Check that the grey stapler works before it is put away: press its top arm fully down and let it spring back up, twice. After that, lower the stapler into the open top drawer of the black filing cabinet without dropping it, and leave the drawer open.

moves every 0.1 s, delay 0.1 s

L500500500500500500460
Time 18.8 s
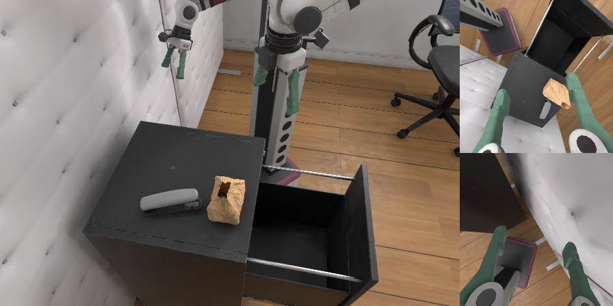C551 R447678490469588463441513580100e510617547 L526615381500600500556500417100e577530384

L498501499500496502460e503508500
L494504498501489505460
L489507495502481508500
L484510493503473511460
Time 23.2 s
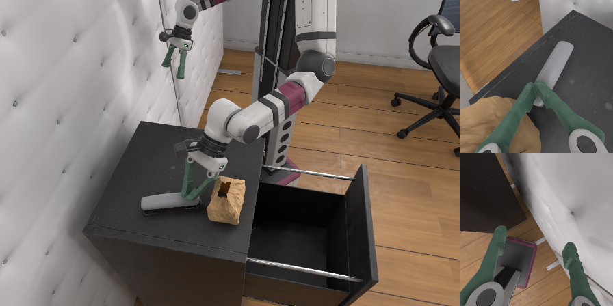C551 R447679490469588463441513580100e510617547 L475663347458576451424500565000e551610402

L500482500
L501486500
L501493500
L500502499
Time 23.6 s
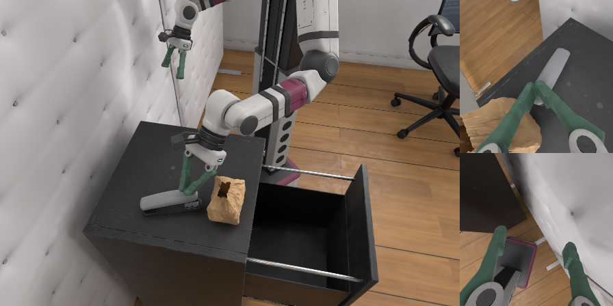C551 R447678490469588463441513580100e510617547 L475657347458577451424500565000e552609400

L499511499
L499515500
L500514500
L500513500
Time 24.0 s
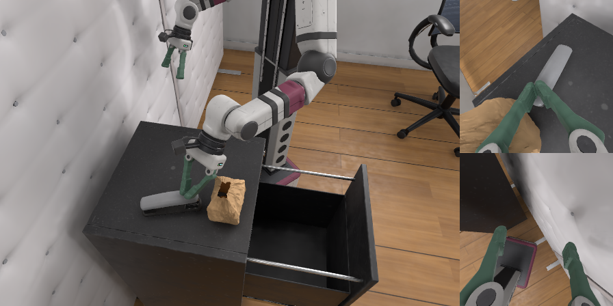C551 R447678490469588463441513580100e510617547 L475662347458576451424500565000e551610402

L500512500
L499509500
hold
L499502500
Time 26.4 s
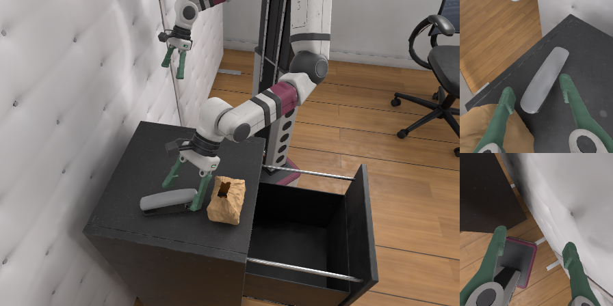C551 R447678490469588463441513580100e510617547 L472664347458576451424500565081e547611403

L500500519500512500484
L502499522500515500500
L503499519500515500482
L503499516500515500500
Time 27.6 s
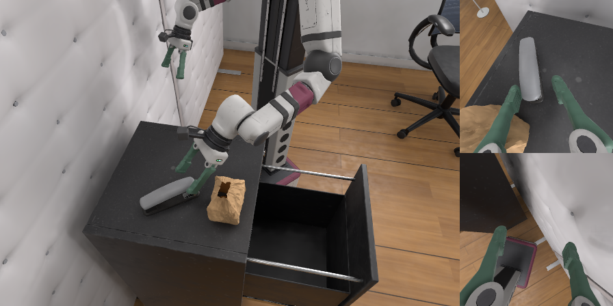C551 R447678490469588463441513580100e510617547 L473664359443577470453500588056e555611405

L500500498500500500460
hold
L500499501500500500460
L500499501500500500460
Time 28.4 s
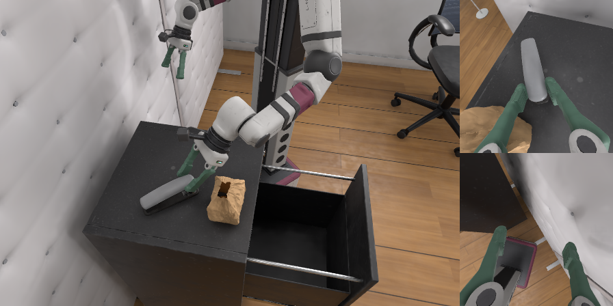C551 R447678490469588463441513580100e510617547 L473664358443577470453500588033e555611405

hold
hold
L502496504500502500500
L504492509500504501500
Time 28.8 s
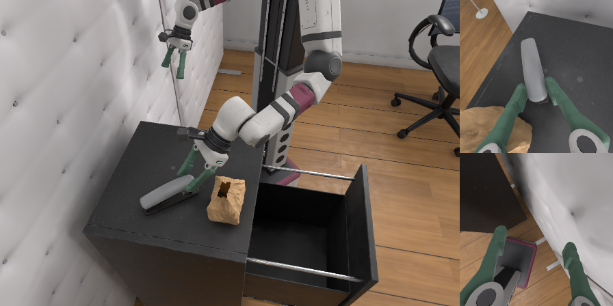C551 R447679490469588463441513580100e510617547 L474664359443577471454500589033e556611405

L507488511500505501500
L509487512500506500500
L506491509
L502496503
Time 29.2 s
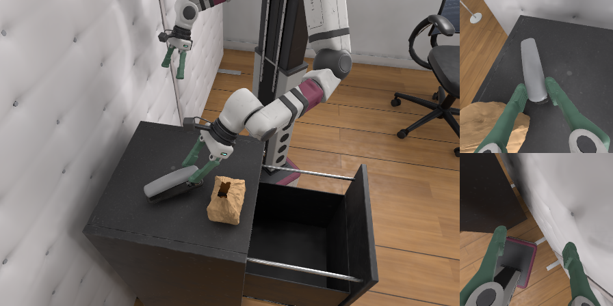C551 R447678490469588463441513580100e510617547 L477659363441577475460500592033e562609405

hold
hold
hold
hold
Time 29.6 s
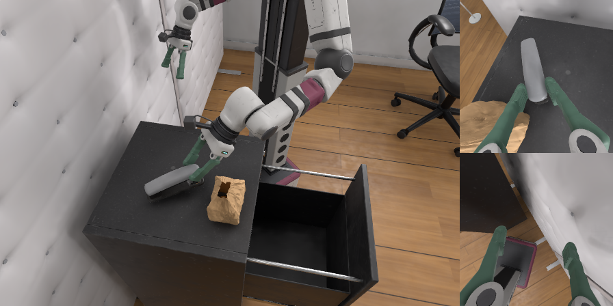C551 R447679490469588463441513580100e510617547 L477659363441577475460500592033e562609405

L508493506500504500500
L517487512501507498500
L526483516502509495500
L533482517503511493500
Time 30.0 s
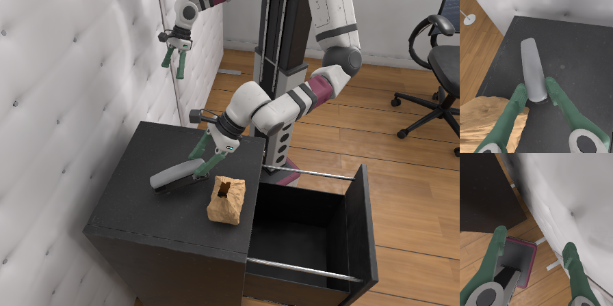C551 R447679490469588463441513580100e510617547 L483654367443580481469500595033e569605403

L541484515503512490500
L546487512503512488500
L549489508502511486500
L551490505501510485500
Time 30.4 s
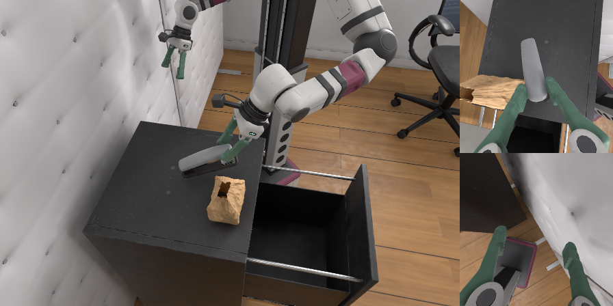C551 R447678490469588463441513580100e510617547 L503648372455589494486500599033e582591398

L550490502501509485500
L550491499501508484500
L550492497500507484500
L550493496499507484500
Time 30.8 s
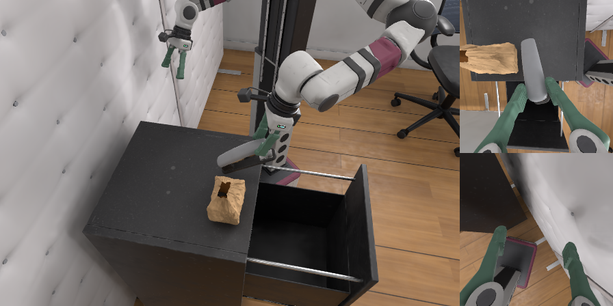C551 R447678490469588463441513580100e510617547 L524645372477597499498501600033e590574394

L550494496499507483500
L550497496499507483500
L551500496498507484500
L552502496498507484500
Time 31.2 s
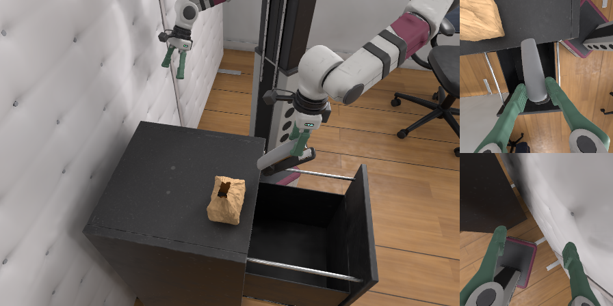C551 R447678490469588463441513580100e510617547 L546644370501600498510502600033e593559392

L552504496498507484500
L551505496497507485500
L544504497497506487500
L536503497498505490500
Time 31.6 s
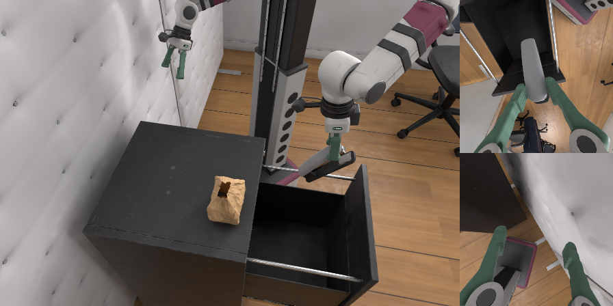C551 R447678490469588463441513580100e510617547 L568646369522597493520503598033e595553393

L526502498499503492500
L517500499499502495500
L508500500
L502499500
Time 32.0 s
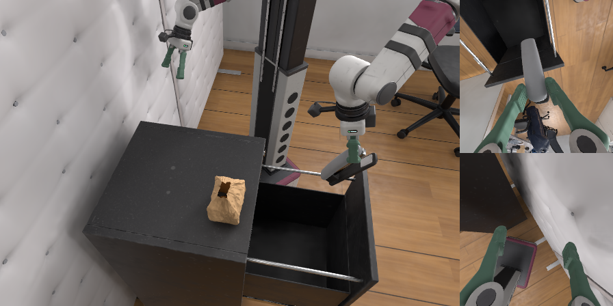C551 R447678490469588463441513580100e510617547 L576647368529595490524502597033e596551394

L500499500500500499500
hold
hold
hold
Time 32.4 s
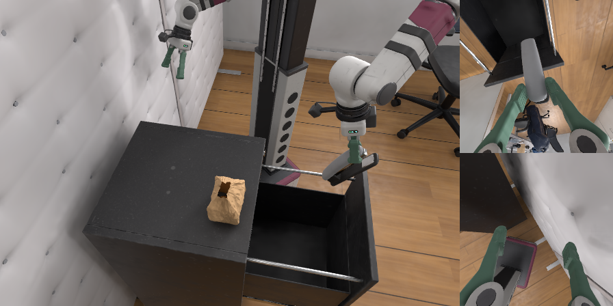C551 R447678490469588463441513580100e510617547 L576647368530595491524502597033e596552394

R500502501 L499501501
R500505501e500506500 L500504501e499503499
R500508500e500510500 L500507500e498505498
R500510500e500512500 L499510500e499509498
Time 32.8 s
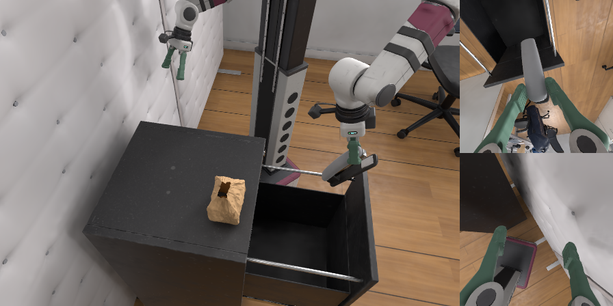C551 R447681490469588463441513580100e510619547 L576649368530595490524502597033e596554394

R499513500e500514500 L499513500e499513499
R500517500e500518500 L500516500e499516499
R500520500e500520500 L500519500e500519500
R500523501e500521500 L500522501e501524501
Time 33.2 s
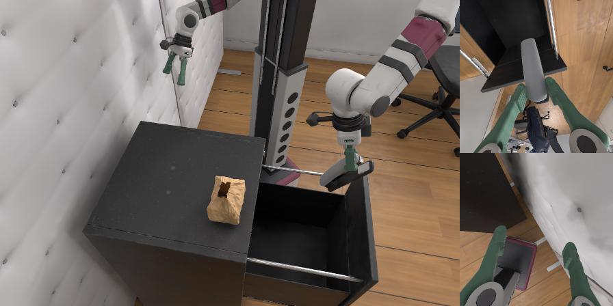C551 R447688490469588463441513580100e510627547 L576656368530595491524502597033e596561394

R500526501e499521500 L499525501e502528502
R500525500e499521500 L499524500e502527502
R500521500e500521500 L500520500e500521500
R500520500e500520500 L500520500e500519500
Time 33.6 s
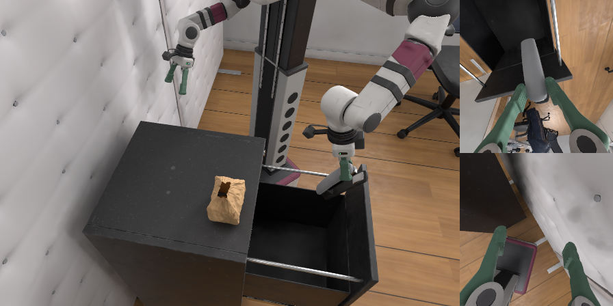C551 R447699490469587463441513580100e510636547 L576667368530595491524502597033e596573395

R500521501e500521500 L499520501e500520500
R499521500e500521500 L499519501e500519499
R499520500e500521500 L500519500e500519500
R500519500e500520500 L500519500e500518499
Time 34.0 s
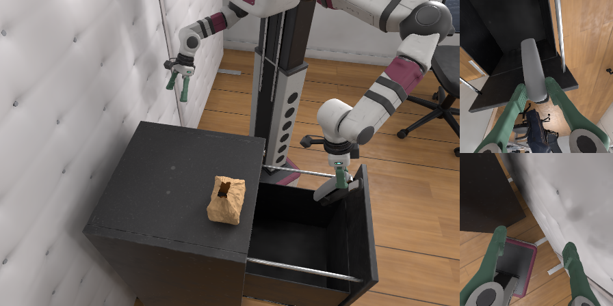C551 R447708490469588463441513580100e510645547 L576676368530595491524502597033e596582395

R500520501e500520500 L499519501e500519500
R500520501e500520500 L499519501e500519500
R500519500e500520500 L500518500e499518499
R500520500e500520500 L500520500e500520500
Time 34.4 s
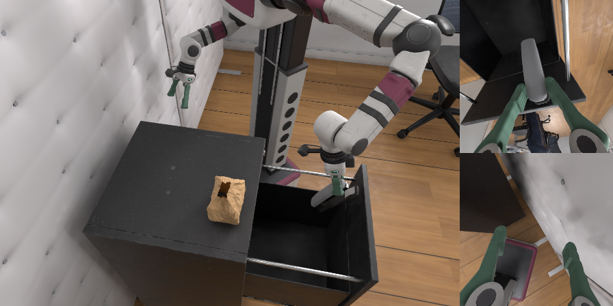C551 R447717490469588463441513580100e510654547 L576685368530595491524502597033e596591395

R500521500e500520500 L500520500e500520500
R500520500e500520500 L500519500e499519499
R500519500e500520500 L500518501e499517499
R500519501e500520500 L499518501e499518499
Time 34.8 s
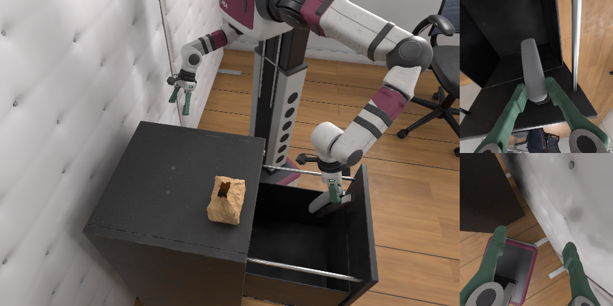C551 R447726490469588463441513580100e510663547 L576694368530595491524502597033e596600395

R500521501e500520500 L499520500e500521500
R500521501e500520500 L500520500e500521500
R500520500e500520500 L500519500e500519500
R500519500e500520500 L499518500e499518499
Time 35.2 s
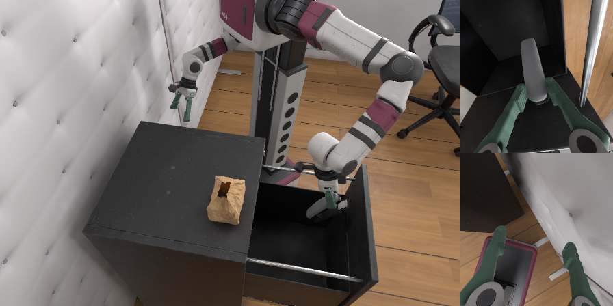C551 R447735490469588463441513580100e510672547 L576703368530595491524502597033e597609395

R500519500e500520500 L499518501e499518499
R500519500e500520500 L500518501e499517499
R500521500e500520500 L500520500e500520500
R500520500e500520500 L500520500e500520500
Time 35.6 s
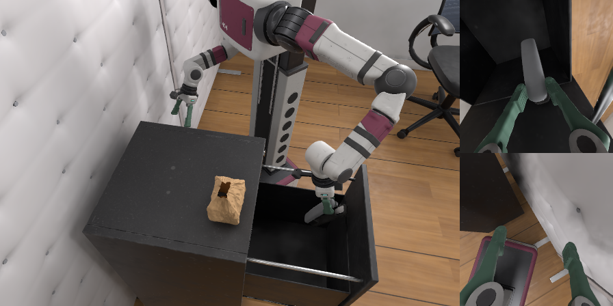C551 R447743490469588463441513580100e510681547 L576712368530595491524502597033e596618395

R500520500e500520500 L500519500e500520500
R500519501e500519500 L499518501e500518499
R499520501e500520500 L499519501e500519500
R500520500e500520500 L500519500e500519500
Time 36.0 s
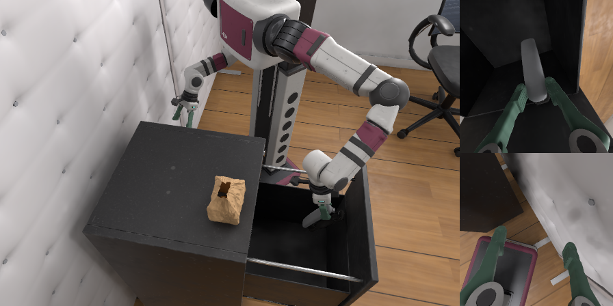C551 R447752490469588463441513580100e510689547 L576720368530595491524502597033e597627395

R500520500e500520500 L500519500e500519500
R500519500e500520500 L500519500e499518499
R500520500e500521500 L500519500e499518499
R500521500e500521500 L499520500e500520500
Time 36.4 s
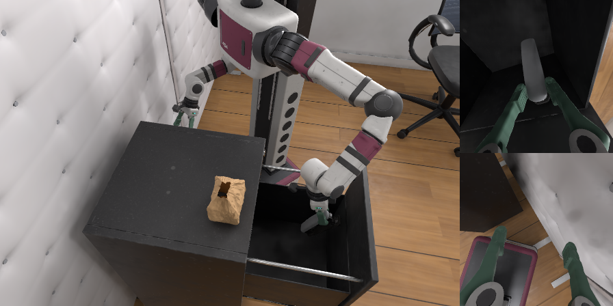C551 R447761490469588463441513580100e510698547 L576729368530595490524502597033e596635395

R500521501e500521500 L499519501e500520500
R500520501e500520500 L500519501e500518499
R500520500e500520500 L500519500e500518499
R500519500e500520500 L500519500e499519499
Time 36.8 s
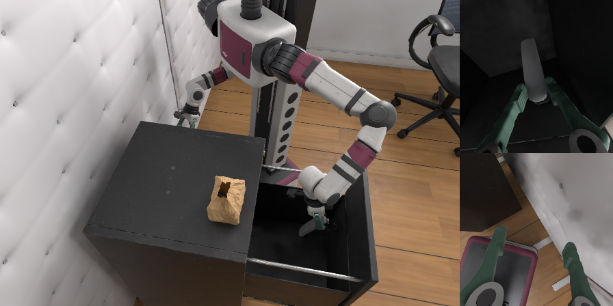C551 R447770490469588463441513580100e510707547 L576738368530595491524502597033e596644395

R500518500e500520500 L500517500e499516498
R500516500e501520501 L500515500e497511497
R500512500e501517500 L500511500e497508497
R500509500e500511500 L499508500e498507498
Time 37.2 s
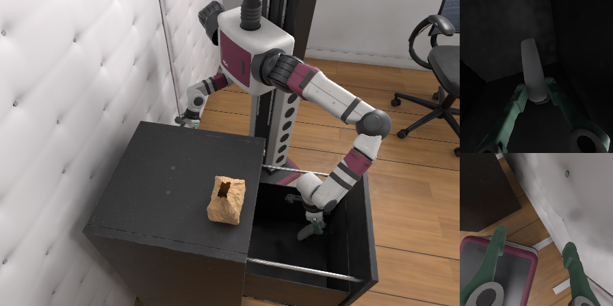C551 R447777490469588463441513580100e511716547 L576745368530595491524502597033e596650394

R500506500e499506500 L499505501e500506500
L500502501
hold
R500501501
hold
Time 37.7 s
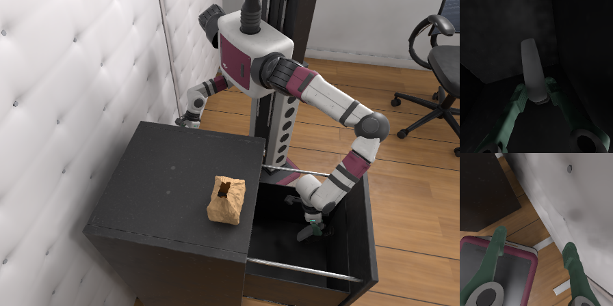C551 R447778490469588463441513580100e511717547 L576747368530595491524502597033e596651394

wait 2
R499501500 L500500500
R499502500 L500501500
R500502500 L499502500
R500503500e501504500 L499502500e499502499
